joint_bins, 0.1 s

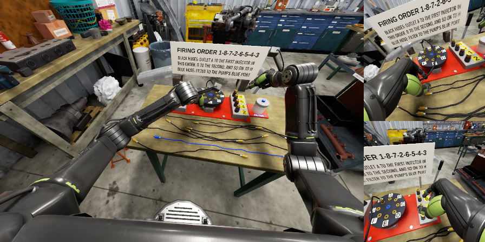R joints 46 29 -8 94 28 -84 58, 637 -300 232, 38 46 -80, 80 -60 3, 14, tips 15 26 124, 15 68 125, 6 43 74, -10 41 66, -22 39 59. L joints 60 9 -58 93 25 -79 72, 564 -75 153, 11 -36 -93, -99 -3 -10, 6, tips 15 -30 124, 16 -59 126, 6 -44 74, -10 -40 66, -22 -39 59. Torso joints 453. Base. Head 3 49. Camera 102 2 569, 65 4 -76, 6 -100 0

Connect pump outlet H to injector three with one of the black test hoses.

128 128 128 128 128 128 128 39 128 128 128 128 128 128 128 128 128 128 128 128 128 128 128 128 128 128 128 128 128 128 1 128 127 128 128 129 127 128 128 128 128 128 128 128 128 128 128 128 128 128 128 128
